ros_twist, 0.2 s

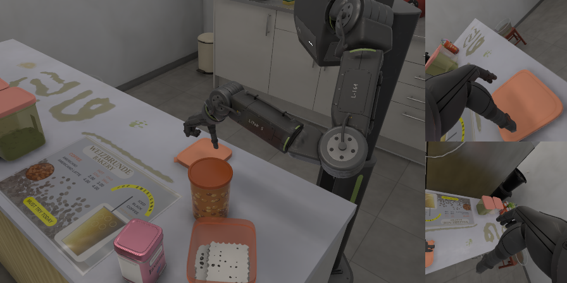R 474 29 1521, 0 0 -100, 100 0 0, 81, tips 13 -10 103, 18 89 104, 3 90 105, -11 90 102, -24 88 86. L 440 157 1054, 0 0 -100, -71 71 0, 81, tips 13 11 103, 20 -88 105, 5 -90 105, -8 -33 59, -18 -32 52. Camera 483 978 1652, -7 -80 -59, -100 9 0

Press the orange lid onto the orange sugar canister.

right_twist: {linear: {x: 0.000, y: 0.000, z: 0.000}, angular: {x: 0.00, y: 0.00, z: 0.00}}
right_gripper: {position: 0.081}
right_thumb: {thumb_x: 0.000, thumb_y: 0.000, thumb_z: 0.000}
right_index: {index_x: 0.000, index_y: 0.000, index_z: 0.000}
right_middle: {middle_x: 0.000, middle_y: 0.000, middle_z: 0.000}
right_ring: {ring_x: 0.000, ring_y: 0.000, ring_z: 0.000}
right_little: {little_x: 0.000, little_y: 0.000, little_z: 0.000}
left_twist: {linear: {x: 0.000, y: 0.001, z: -0.036}, angular: {x: 0.00, y: 0.00, z: 0.00}}
left_gripper: {position: 0.081}
left_thumb: {thumb_x: 0.000, thumb_y: -0.016, thumb_z: 0.005}
left_index: {index_x: -0.001, index_y: 0.010, index_z: 0.002}
left_middle: {middle_x: -0.001, middle_y: 0.015, middle_z: 0.000}
left_ring: {ring_x: 0.000, ring_y: -0.003, ring_z: -0.011}
left_little: {little_x: -0.001, little_y: -0.004, little_z: -0.005}
